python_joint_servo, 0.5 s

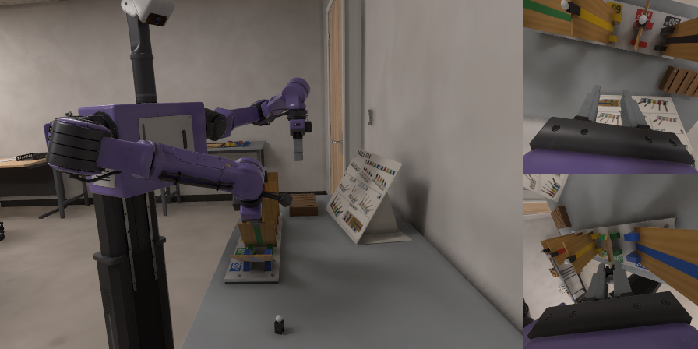R joints 93 32 71 102 121 57 0, 395 42 171, -36 63 -69, 34 -60 -73, 15. L joints 162 86 34 128 60 124 -153, 371 338 297, 0 0 -100, -49 87 0, 38. Torso joints 818. Base. Camera 940 -719 472, -55 81 -19, 83 55 -5
right.servo_j([1.618, 0.565, 1.239, 1.781, 2.103, 1.003, 0.003])
right.gripper.move(0.015)
left.servo_j([2.833, 1.495, 0.587, 2.242, 1.043, 2.165, -2.664])
left.gripper.move(0.038)
torso.move(0.818)
base.move(0.000, 0.000, 0.000)

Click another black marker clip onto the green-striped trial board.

right.servo_j([1.592, 0.528, 1.231, 1.773, 2.094, 0.959, 0.030])
right.gripper.move(0.000)
